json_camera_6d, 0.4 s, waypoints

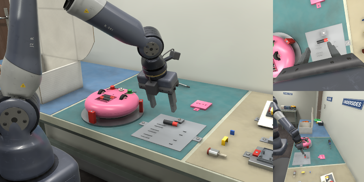R 83 44 945, 22 78 59, 84 16 -52, 61. Base. Camera 464, -5 -93 -36
{"arm": {"position": [0.083, 0.044, 0.945], "rotation": [0.503, -0.608, 0.615, 0.836, 0.162, -0.524], "gripper": 0.061}, "base": [0.000, 0.000, 0.000]}

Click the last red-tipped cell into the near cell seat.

{"arm": {"position": [0.106, 0.069, 0.950], "rotation": [0.504, -0.611, 0.611, 0.837, 0.170, -0.521], "gripper": 0.061}, "base": [0.000, 0.000, 0.000]}
